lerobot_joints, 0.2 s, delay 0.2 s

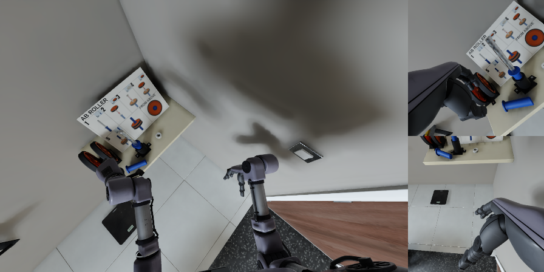R joints -13 -5 114 20 -103 -6, 258 -162 162, -63 23 -74, 76 37 -53, 96, tips 15 -12 123, 26 105 124, 5 106 125, -16 106 122, -40 102 103. L joints -14 -5 114 -39 -62 36, 403 342 247, 11 23 -97, -81 -54 -22, 48, tips 15 -16 124, 23 -78 125, 5 -78 125, -11 -40 66, -27 -38 59. Torso joints 672. Base. Camera 216 -9 959, 37 -6 -93, -17 -99 0
{"right_j1.pos": -13.3, "right_j2.pos": -4.9, "right_j3.pos": 114.1, "right_j4.pos": 19.8, "right_j5.pos": -103.1, "right_j6.pos": -6.0, "right_grip.pos": 100, "right_thumb_x.pos": 15.0, "right_thumb_y.pos": -12.0, "right_thumb_z.pos": 123.1, "right_index_x.pos": 25.9, "right_index_y.pos": 105.4, "right_index_z.pos": 124.4, "right_middle_x.pos": 5.0, "right_middle_y.pos": 106.3, "right_middle_z.pos": 125.3, "right_ring_x.pos": -16.1, "right_ring_y.pos": 106.2, "right_ring_z.pos": 121.7, "right_little_x.pos": -39.7, "right_little_y.pos": 102.0, "right_little_z.pos": 103.2, "left_j1.pos": -13.8, "left_j2.pos": -5.1, "left_j3.pos": 114.3, "left_j4.pos": -38.8, "left_j5.pos": -61.9, "left_j6.pos": 35.6, "left_grip.pos": 50, "left_thumb_x.pos": 15.2, "left_thumb_y.pos": -15.6, "left_thumb_z.pos": 124.5, "left_index_x.pos": 23.3, "left_index_y.pos": -78.4, "left_index_z.pos": 125.0, "left_middle_x.pos": 5.0, "left_middle_y.pos": -78.4, "left_middle_z.pos": 125.3, "left_ring_x.pos": -11.3, "left_ring_y.pos": -40.0, "left_ring_z.pos": 65.9, "left_little_x.pos": -27.0, "left_little_y.pos": -37.6, "left_little_z.pos": 59.5, "t1.pos": 671.6, "forward.pos": 0.0, "left.pos": 0.0, "turn_left.pos": 0.0}

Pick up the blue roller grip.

{"right_j1.pos": -13.1, "right_j2.pos": -5.1, "right_j3.pos": 114.0, "right_j4.pos": 19.5, "right_j5.pos": -103.2, "right_j6.pos": -6.1, "right_grip.pos": 100, "right_thumb_x.pos": 15.0, "right_thumb_y.pos": -12.0, "right_thumb_z.pos": 123.1, "right_index_x.pos": 25.9, "right_index_y.pos": 105.4, "right_index_z.pos": 124.4, "right_middle_x.pos": 5.0, "right_middle_y.pos": 106.3, "right_middle_z.pos": 125.3, "right_ring_x.pos": -16.1, "right_ring_y.pos": 106.2, "right_ring_z.pos": 121.8, "right_little_x.pos": -39.7, "right_little_y.pos": 102.0, "right_little_z.pos": 103.2, "left_j1.pos": -13.9, "left_j2.pos": -4.9, "left_j3.pos": 114.4, "left_j4.pos": -38.5, "left_j5.pos": -61.8, "left_j6.pos": 35.6, "left_grip.pos": 50, "left_thumb_x.pos": 15.3, "left_thumb_y.pos": -15.5, "left_thumb_z.pos": 124.5, "left_index_x.pos": 23.1, "left_index_y.pos": -77.8, "left_index_z.pos": 125.3, "left_middle_x.pos": 5.0, "left_middle_y.pos": -78.0, "left_middle_z.pos": 125.2, "left_ring_x.pos": -11.3, "left_ring_y.pos": -40.0, "left_ring_z.pos": 66.3, "left_little_x.pos": -27.1, "left_little_y.pos": -37.6, "left_little_z.pos": 59.8, "t1.pos": 671.6, "forward.pos": -22.1, "left.pos": -1.3, "turn_left.pos": -4.6}
